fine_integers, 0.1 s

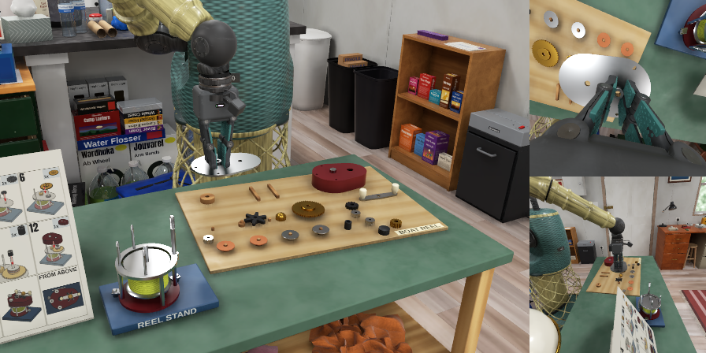R 717 -12 193, -1 0 -100, 35 -94 -1, 14. Camera 1755 49 631, -91 3 -42, 3 100 2
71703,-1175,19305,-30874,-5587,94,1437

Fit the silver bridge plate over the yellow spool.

76332,-3396,20979,-30898,-5729,-13,644
